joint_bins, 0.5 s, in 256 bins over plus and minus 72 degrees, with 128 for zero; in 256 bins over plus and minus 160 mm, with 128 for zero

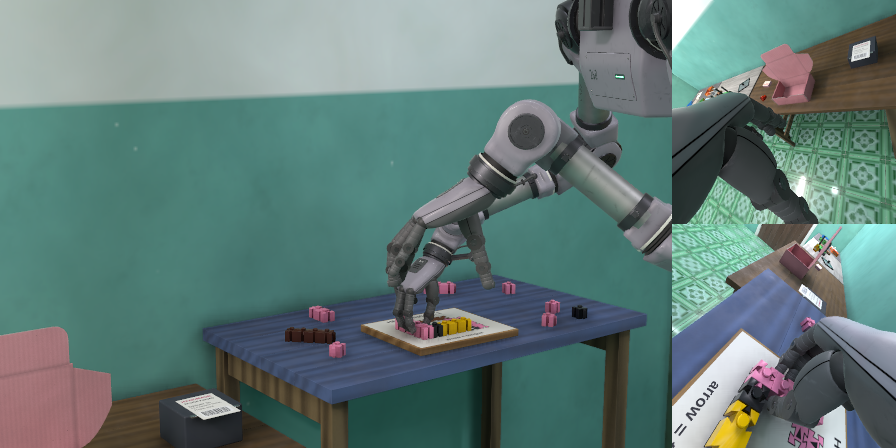R joints -26 40 95 66 -36 -44, 310 -439 40, 1 0 -100, 87 50 1, 23, tips 14 27 124, 22 65 125, 5 65 125, -12 42 56, -28 39 51. L joints -7 23 140 26 -91 2, 393 287 310, 2 2 -100, -95 32 -1, 96, tips 15 12 123, 26 -105 124, 5 -106 125, -16 -106 122, -40 -102 103. Torso joints 728. Base. Camera 626 1558 611, -7 -98 -18, -100 8 -1

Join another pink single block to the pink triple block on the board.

127 125 142 94 127 175 93 128 122 128 129 133 128 128 134 128 128 127 134 129 127 133 128 128 128 128 128 128 255 128 128 128 128 128 128 128 128 128 128 128 128 128 128 128 128 128 128 128
